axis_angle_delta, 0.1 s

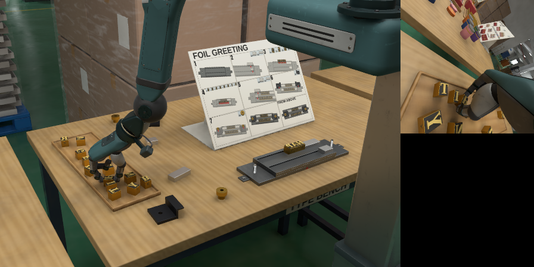R 459 384 877, 20 -12 -97, 49 87 0, 12, tips 15 27 124, 15 65 126, 6 44 73. Base. Camera -449 706 1450, 76 -49 -43, -54 -84 1

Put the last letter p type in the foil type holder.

position: 0.0 0.0 0.5; rotation: -0.30 -0.44 0.84 0.1; gripper: 0.0; thumb: 0.0 0.6 -0.1; index: 0.1 -0.6 -0.2; middle: 0.0 0.0 -0.3
base: 0.0 0.0 0.0
